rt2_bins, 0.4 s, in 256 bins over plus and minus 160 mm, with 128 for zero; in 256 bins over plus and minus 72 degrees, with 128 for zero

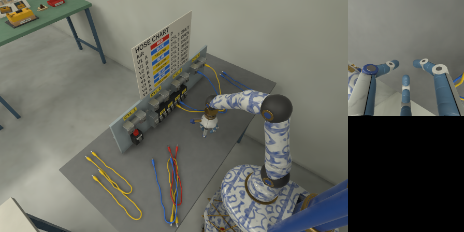R 439 -92 78, 0 0 -100, 26 -96 0, 36, tips 0 -26 146, 23 13 147, -23 13 146. Base. Camera 191 523 1042, 38 -48 -79, -79 -62 0

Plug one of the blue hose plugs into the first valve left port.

0 163 208 125 128 128 198 191 128 128 128 128 128 128 128 128 128 128 128 128
